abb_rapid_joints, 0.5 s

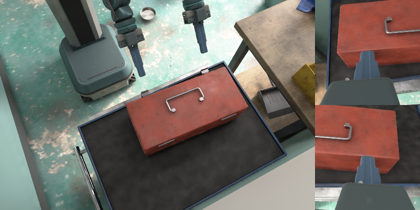R joints -27 91 133 -31 -49 43, 787 102 1175, 76 -5 -65, -7 -100 -1, 0. L joints 17 69 127 23 -45 -31, 800 335 1174, 75 -6 -65, -7 -100 1, 0. Torso joints 841. Camera 1145 -25 1887, -30 16 -94, 45 90 1
T_ROB_R: MoveAbsJ [-27.0,90.9,132.6,-30.8,-49.2,42.8], vmax, fine, tool0;
T_ROB_R: g_MoveTo 0.0;
T_ROB_L: MoveAbsJ [17.3,68.8,126.9,23.2,-45.3,-30.5], vmax, fine, tool0;
T_ROB_L: g_MoveTo 0.0;
Set_torso [841.3];

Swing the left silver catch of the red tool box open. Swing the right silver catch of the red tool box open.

T_ROB_R: MoveAbsJ [-27.2,89.6,131.3,-31.8,-48.5,43.6], vmax, fine, tool0;
T_ROB_L: MoveAbsJ [17.4,67.4,125.5,24.0,-44.4,-31.1], vmax, fine, tool0;
Set_torso [788.8];
